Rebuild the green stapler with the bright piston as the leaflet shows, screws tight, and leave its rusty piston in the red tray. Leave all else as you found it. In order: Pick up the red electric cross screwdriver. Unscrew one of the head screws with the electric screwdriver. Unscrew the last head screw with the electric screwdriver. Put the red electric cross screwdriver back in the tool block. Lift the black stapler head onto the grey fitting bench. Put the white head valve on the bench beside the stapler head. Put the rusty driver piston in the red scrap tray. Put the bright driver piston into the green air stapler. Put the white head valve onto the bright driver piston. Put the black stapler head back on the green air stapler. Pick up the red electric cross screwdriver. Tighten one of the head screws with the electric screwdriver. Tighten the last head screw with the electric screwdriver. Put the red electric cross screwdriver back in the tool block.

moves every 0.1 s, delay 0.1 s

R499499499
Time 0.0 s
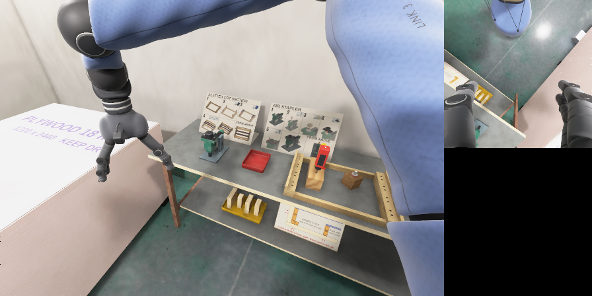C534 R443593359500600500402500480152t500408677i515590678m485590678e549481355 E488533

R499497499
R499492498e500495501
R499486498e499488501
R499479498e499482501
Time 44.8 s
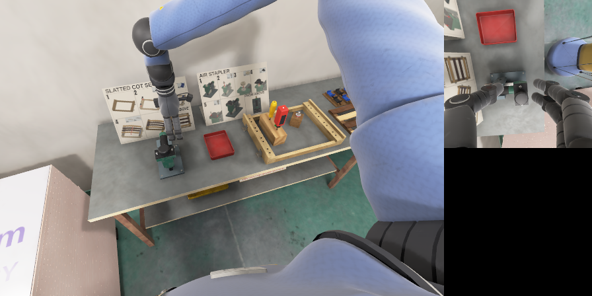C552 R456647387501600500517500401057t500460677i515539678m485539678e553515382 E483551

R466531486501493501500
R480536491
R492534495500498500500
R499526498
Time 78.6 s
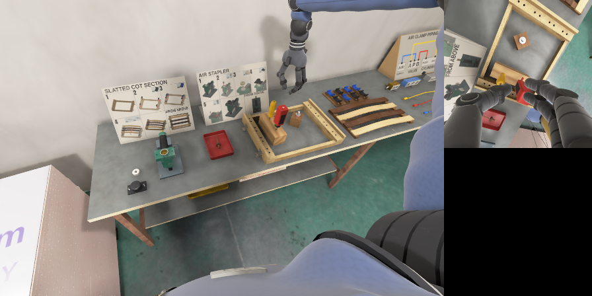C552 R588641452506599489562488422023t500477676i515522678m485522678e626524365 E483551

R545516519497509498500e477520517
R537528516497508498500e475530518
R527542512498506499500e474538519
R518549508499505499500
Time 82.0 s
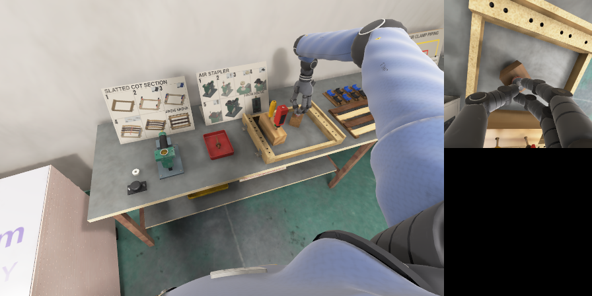C552 R614690464504598481545481413000t500491675i515515678m485501674e605560378 E483551

R500482497
R500470497
R500461496
R499460497
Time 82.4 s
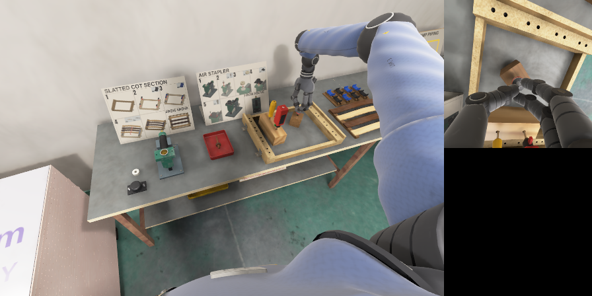C552 R614683464504598481546481413000t500491675i515515678m485501674e608555377 E483551

R499466497
R500475497
R500483497
R500489498
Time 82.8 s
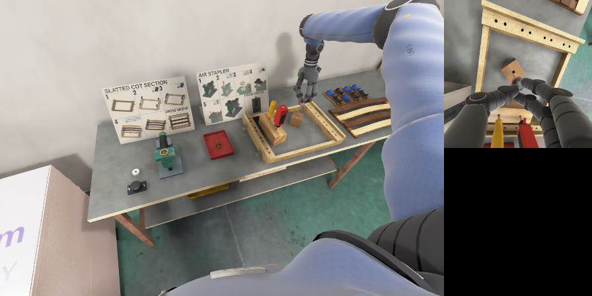C552 R614669464504598481546481413000t500491675i515515678m485501674e611546376 E483551

R499492498
R499495497
hold
hold
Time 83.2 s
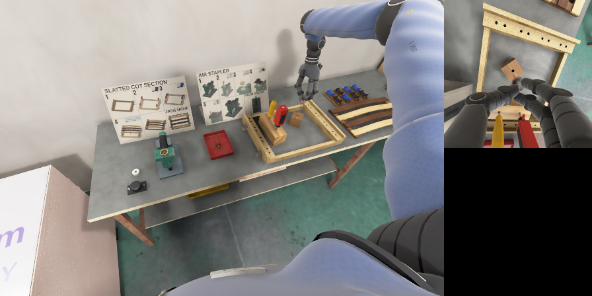C552 R613666464504598481545481413000t500491675i515515678m485501674e611545375 E483551

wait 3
R499498497
Rt500520490i500477490
hold
R500498497
hold
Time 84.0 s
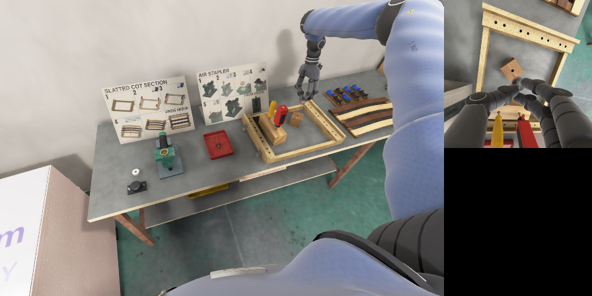C552 R614666464504598481545481413000t500491675i515515678m485501674e611545375 E483551

R499496497
R499489497
R499480497
R498465497
